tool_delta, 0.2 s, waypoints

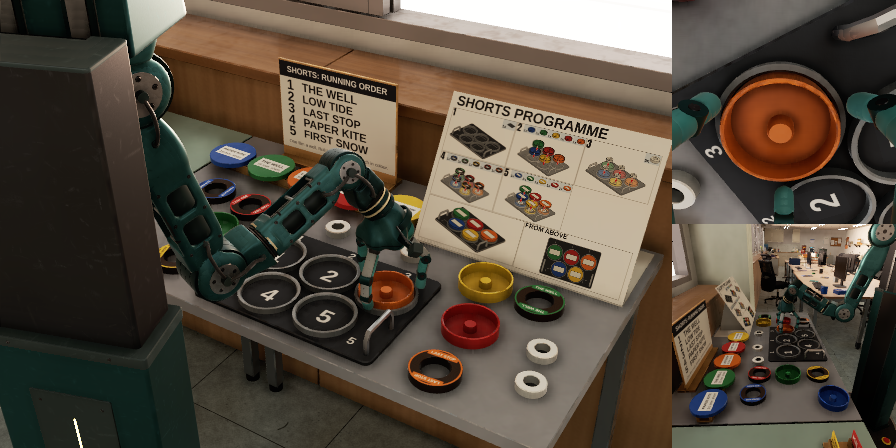R 64 913 1261, 0 100 0, -100 0 -2, 109, tips 0 -63 152, 54 31 152, -54 31 153. Base. Camera 954, -1 53 85, 100 2 0

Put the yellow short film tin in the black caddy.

R499499482500500500501t500500500i500500500m500500500 B500500500
